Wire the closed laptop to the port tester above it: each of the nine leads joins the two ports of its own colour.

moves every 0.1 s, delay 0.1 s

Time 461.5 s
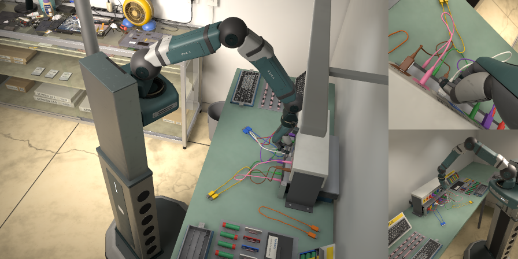C544 R600774507556581479424559528000t545557613i518560625m505540564e534650523

R510499498
R511499499i501493498
R512499497
R512499496
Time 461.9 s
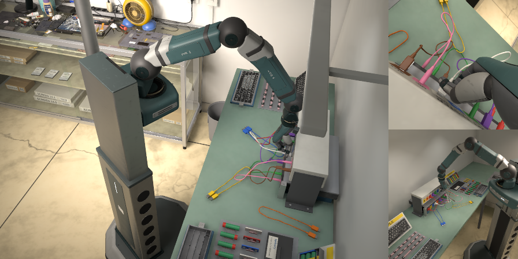C544 R600773507555581479424559528000t544557613i518561626m505540564e534651523

R512501495
R512502495
R511501497
R511500499
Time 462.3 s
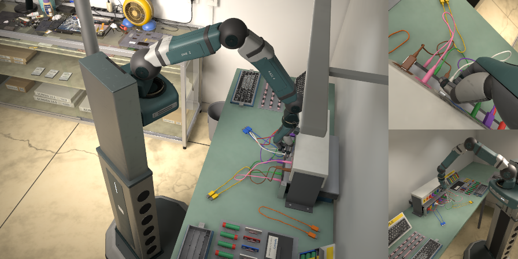C544 R601774506555581479424559528000t544558613i517563626m505540564e535651523

R511500499
hold
hold
R512500499
R513499499
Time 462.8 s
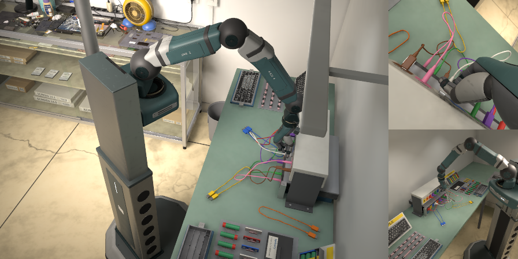C544 R601774506555581479424559528000t544558613i517563626m505540564e535651523

R513499498
R513500496
R513501495
R509503498
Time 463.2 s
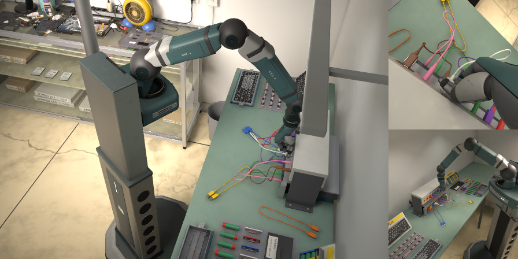C544 R603773505556580479424559528000t544558613i518560625m505540564e535652522

hold
R508501500
hold
hold
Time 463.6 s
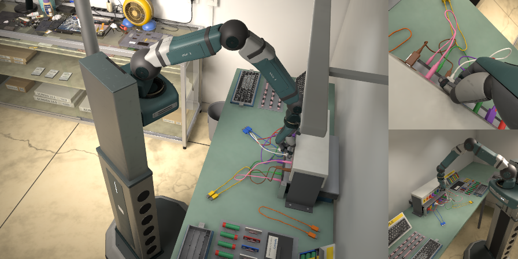C544 R603774505556580479425560528000t545558612i518560625m505540564e535652522

R510501500
R511501499
hold
R511501499
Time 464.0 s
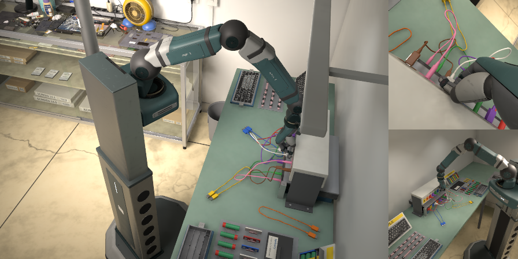C544 R603773505556580479425560528000t545559612i518560625m505540564e535652522

Rt493495504
hold
R510501499
R507501500i501495499
R504501501
R501501502t496497503
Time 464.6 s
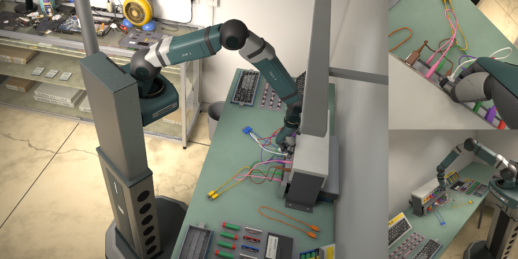C544 R603774506556580479425560527000t546559611i518560626m505540564e535652522

R498500502i501496499
Rt495499502
R499500501
hold
hold
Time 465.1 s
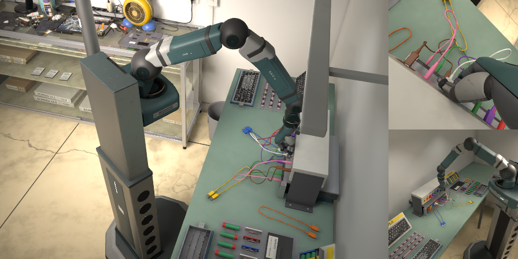C544 R602774506557580480425560527000t547556612i518557625m505540564e535651523

Rt503494502i500501500
Ri500501500
Rt503494502i500500501
R500500500t504494502i500499500
Rt505494501i500499500
Rt505494501
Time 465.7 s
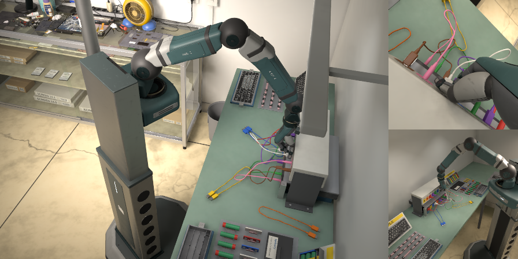C544 R602774506557580480425560527000t551551614i518557625m505540564e535651523

Rt505494501
Rt505495500
Rt505496500
Rt505497500
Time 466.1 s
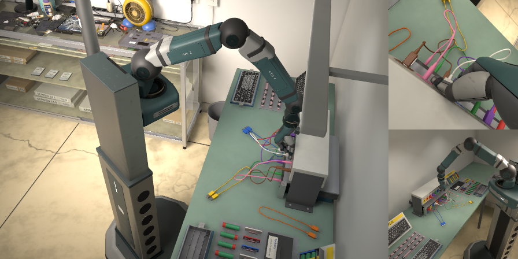C544 R602774506557580480425560527000t557548613i518557625m505540564e535651523

Rt505498499
Rt504499499
Rt508496498
R499495500t508493498
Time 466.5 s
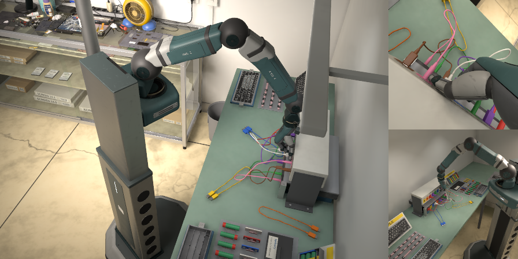C544 R602774506557580480425560527000t564547612i518557625m505540564e535651523

R497490502t505491500
R490483504500499500500t498494503
R484479507500500500500t496501501
R478480514500508501500t490504504
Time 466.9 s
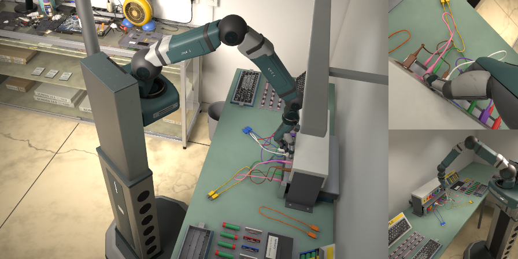C544 R599768507557580480425560526000t567540612i518557625m505540564e531644524

R475484522500518501500t485504505
R476491527500527500500t485503506
R479497530500532500500t489502504
R482501531500534501500t494501502
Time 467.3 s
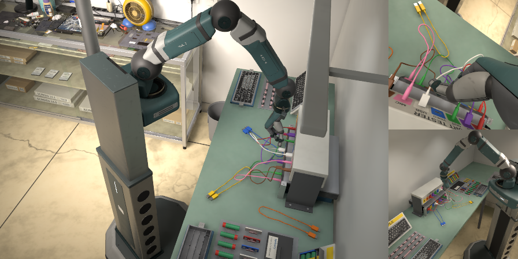C544 R589763516549580464436560547000t551544618i518557625m505540564e526636530

R483502530500535501500
R483502530500535500500t498500500
R484501529500534500500
R484501528500534500500
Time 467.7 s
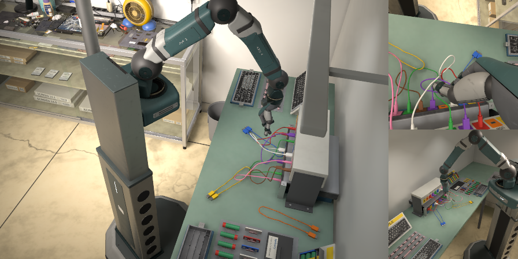C544 R580763529525580445467560573000t546545619i518557625m505540564e525635537

R484502528500535500500
R484502527500535500500
R485501526500535500500
R484501526500535500500
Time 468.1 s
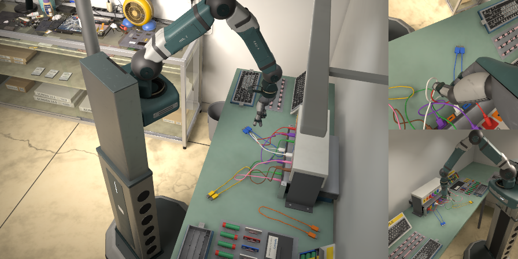C544 R572764540495580440507560580000t546545619i518557625m505540564e524634543

R484502526500535500500
R484501525500534500500
R484501524500534500500
R484502524500535500500
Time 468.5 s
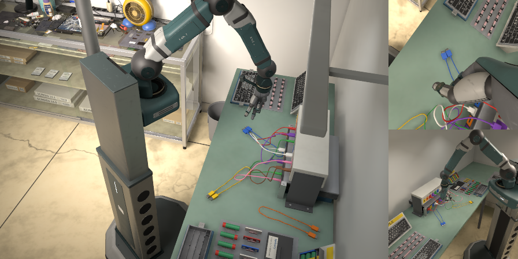C544 R564765551466580450545560566000t546545619i518557625m505540564e522633547

R484502524500535500500
R484501524500535500500
R483501523500535500500
R485505521500535500500
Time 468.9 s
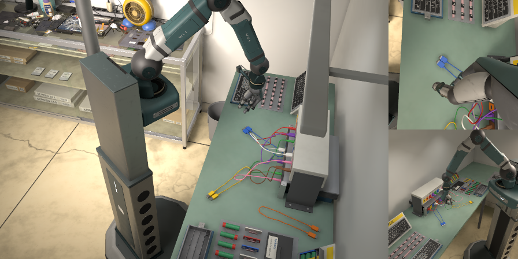C544 R555765564444580477574560530000t546545619i518557625m505540564e519631551

R488511517500534500500
R493520512500534500500
R499528506500535500500
R505537499500535500500
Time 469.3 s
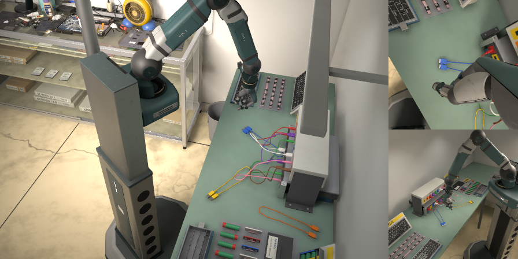C544 R552772570440580503580560496000t546545619i518557625m505540564e522635554

R509544495500535500500
R510547494500534500500
R509546494500533499500
R508540495500529499500
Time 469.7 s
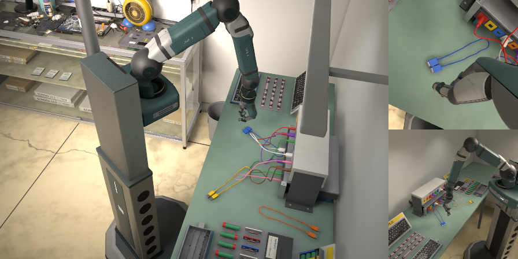C544 R556790570448579532567561457000t546545619i518557625m505540564e533650554

R506531496500523499500
R503518498500513499500
hold
hold
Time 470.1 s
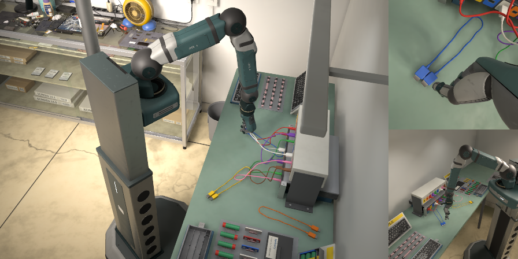C544 R558801569460580545553560440000t546545619i518557625m505540564e536658554

hold
hold
Rt492502501i502492497
Rt508503497i502489495
Rt509502497i502490495
